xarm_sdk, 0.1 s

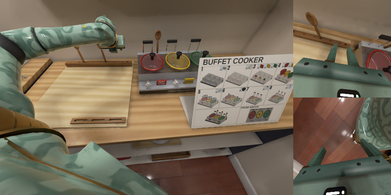R 83 -324 407, -26 0 -97, -1 100 0, 110. L 592 483 1033, 64 42 -64, 55 -84 -1, 31. Base. Head 30 50. Camera 158 38 1309, 56 32 -77, 50 -87 0
right.set_servo_cartesian([83.3, -323.5, 407.1, 179.9, -15.0, -179.5])
right.set_gripper_position(850)
left.set_servo_cartesian([591.8, 483.0, 1033.0, -179.4, -50.3, 32.8])
left.set_gripper_position(236)
base.move(0.0, 0.0, 0.0)
head.move(30.0, 50.0)

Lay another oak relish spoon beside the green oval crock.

right.set_servo_cartesian([83.2, -323.4, 407.3, 179.9, -15.0, -179.5])
left.set_servo_cartesian([591.4, 483.2, 1033.2, -179.5, -50.3, 32.8])
base.move(-23.0, 33.3, -0.1)
